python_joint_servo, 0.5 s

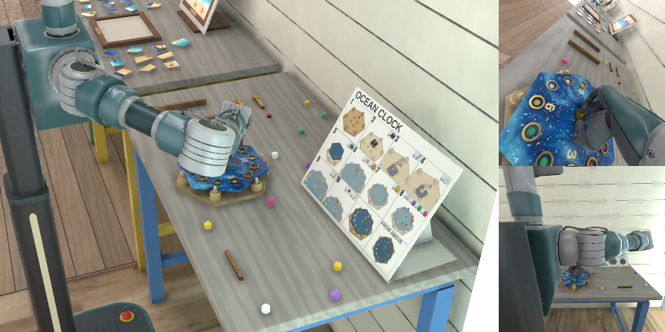R joints 83 60 -107 120 88 -38 -24, 412 -92 45, 1 -2 -100, 22 98 -1, 10, tips 18 29 106, 18 64 108, 7 44 64, -10 41 57, -22 41 51. Torso joints 733. Base. Camera -108 -1538 1049, 32 77 -55, 93 -38 0
arm.servo_j([1.453, 1.053, -1.868, 2.093, 1.544, -0.655, -0.410])
arm.gripper.move(0.010)
arm.move_thumb(0.018, 0.029, 0.106)
arm.move_index(0.018, 0.064, 0.108)
arm.move_middle(0.007, 0.044, 0.064)
arm.move_ring(-0.010, 0.041, 0.057)
arm.move_little(-0.022, 0.041, 0.051)
torso.move(0.733)
base.move(0.000, 0.000, 0.000)

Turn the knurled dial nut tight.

arm.servo_j([1.208, 1.074, -1.686, 2.318, 0.628, -0.941, 0.909])
arm.gripper.move(0.000)
arm.move_thumb(0.018, 0.036, 0.103)
arm.move_index(0.019, 0.053, 0.103)
arm.move_middle(0.007, 0.045, 0.063)
arm.move_ring(-0.010, 0.043, 0.055)
arm.move_little(-0.021, 0.041, 0.051)
torso.move(0.734)
